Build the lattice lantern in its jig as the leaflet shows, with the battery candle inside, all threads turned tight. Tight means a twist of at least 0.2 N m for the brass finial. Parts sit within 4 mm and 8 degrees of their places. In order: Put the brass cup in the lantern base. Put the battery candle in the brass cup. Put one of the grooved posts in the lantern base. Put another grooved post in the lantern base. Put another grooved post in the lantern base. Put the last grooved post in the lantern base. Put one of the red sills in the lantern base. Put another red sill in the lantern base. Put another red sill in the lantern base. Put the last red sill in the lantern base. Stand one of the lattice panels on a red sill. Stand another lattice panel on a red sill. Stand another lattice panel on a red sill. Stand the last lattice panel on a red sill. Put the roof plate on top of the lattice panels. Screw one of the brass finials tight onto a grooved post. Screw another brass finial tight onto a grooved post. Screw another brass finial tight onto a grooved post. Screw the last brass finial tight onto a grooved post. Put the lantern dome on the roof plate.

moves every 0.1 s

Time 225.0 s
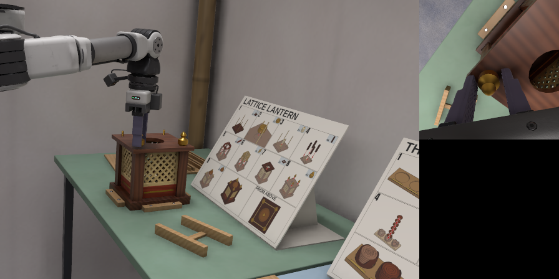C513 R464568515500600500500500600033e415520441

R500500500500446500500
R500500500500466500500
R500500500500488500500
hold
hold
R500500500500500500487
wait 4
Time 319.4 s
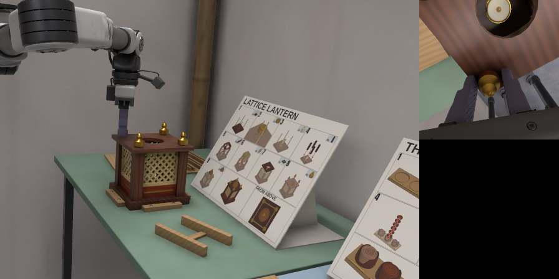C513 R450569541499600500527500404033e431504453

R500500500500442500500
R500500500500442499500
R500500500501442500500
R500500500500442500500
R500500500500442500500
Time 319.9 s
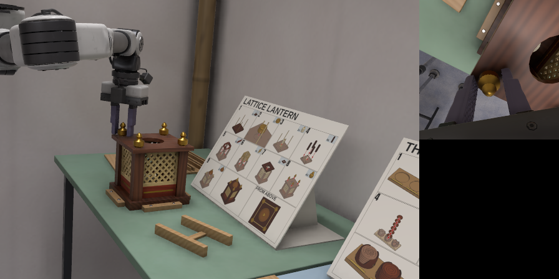C513 R450568541500600500598500479033e432511453

R500500500500441500500e502514499
R500500500501442500500
R500500500500442500500
R500500500500442500500
R500500500500442500500
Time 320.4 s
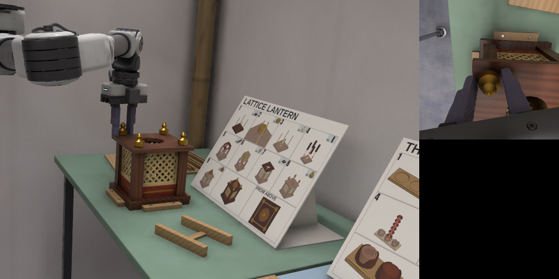C513 R450568541500600500563500578033e433518453

R500500500500442500500
R500500500500442500500e502512500
R500500500500442500500
R500500500500442500500e500499500
R500500500500442500500e499490499
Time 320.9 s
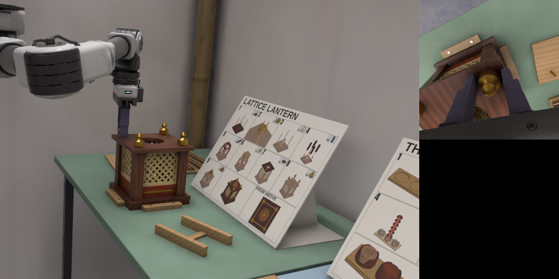C513 R450568541500600500460500592033e434522453

R500500500500446500500
R500501500500466500500
R500501500500488500500
R500500500500498500500
hold
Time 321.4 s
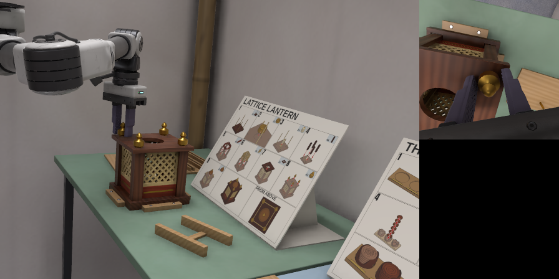C513 R450569541500600500420500560033e434521453

R500500500500500500487
hold
hold
hold
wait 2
R500500500500504500500
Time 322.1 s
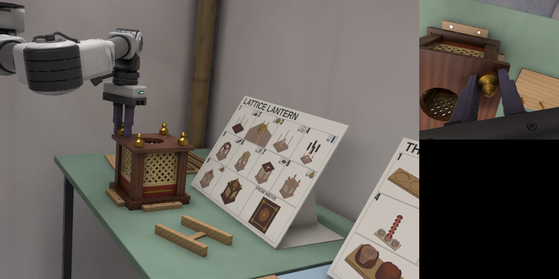C513 R450569541500600500420500560025e434521453

R500500500500525500494
R500500500500546500500
R500500500500556500500
R500500500500558500500
R500500500500558500500
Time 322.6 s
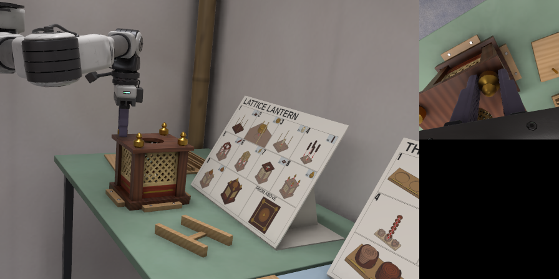C513 R450569541500600500486500599025e433517453

R500500500500558500500
R500500500500559500500
R500500500500559500500
R500500500500558501500
R500500500500558501500
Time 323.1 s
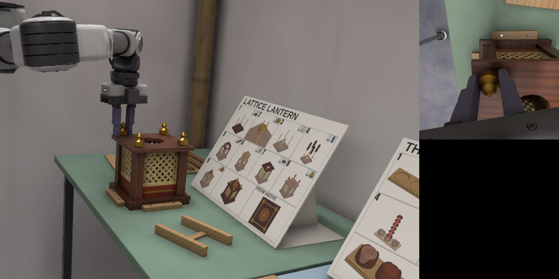C513 R450569541500600500582500558025e432511453

R500500500499558500500
R500500500499558500500
R500500500499558500500
R500500500500559500500
R500500500500559500500
